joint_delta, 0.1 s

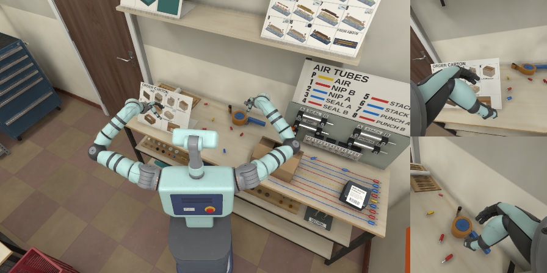R joints 64 71 -28 96 97 -87 76, 600 -291 256, 8 33 -94, 99 -15 4, 48, tips 13 9 105, 18 69 105, 4 70 105. L joints 62 86 -23 113 118 -75 79, 502 230 327, 0 -57 -82, -100 0 0, 73, tips 13 3 104, 18 -82 105, 3 -82 105. Torso joints 219. Base. Camera -507 -81 1323, 64 4 -77, 1 -100 -4

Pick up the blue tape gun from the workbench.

R524440451410371506472501t500500500i500500500m500500500 L499500500500501500499501t500500500i499500501m500499500
